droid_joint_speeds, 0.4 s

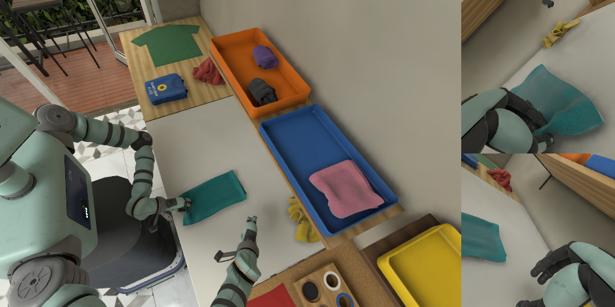R joints 97 75 -121 101 24 12 68, 529 -241 903, 12 24 -96, 69 68 26, 33, tips 12 16 104, 18 62 105, 3 62 105. L joints 48 14 -86 112 36 -131 148, 343 -51 794, 25 -7 -97, -97 -6 -25, 6, tips 15 -33 103, 18 -51 105, 4 -51 104. Torso joints 244. Base. Camera 405 -358 1696, 21 46 -86, 92 -39 1

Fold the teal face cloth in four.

[0.00, 0.00, 0.00, 0.00, 0.00, 0.00, 0.00, 0.59, 0.000, 0.000, 0.000, 0.000, 0.000, 0.000, 0.000, 0.000, 0.000, 0.01, 0.00, 0.01, -0.01, 0.00, 0.01, -0.01, 1.00, 0.000, 0.000, 0.000, 0.000, 0.003, -0.002, 0.000, 0.003, 0.000, 0.000, 0.000, 0.000, 0.000]
